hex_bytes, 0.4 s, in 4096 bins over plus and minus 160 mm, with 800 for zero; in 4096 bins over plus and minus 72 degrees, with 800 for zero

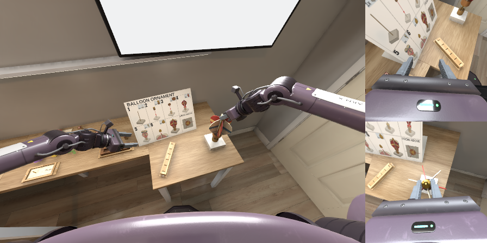R 219 472 435, -30 86 41, 81 0 59, 23. L -269 556 346, 57 69 44, 61 0 -79, 68. Base. Camera 733, 0 76 65, 100 0 0

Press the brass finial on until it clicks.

801802809800800800FD08007FD803800800800614800800800
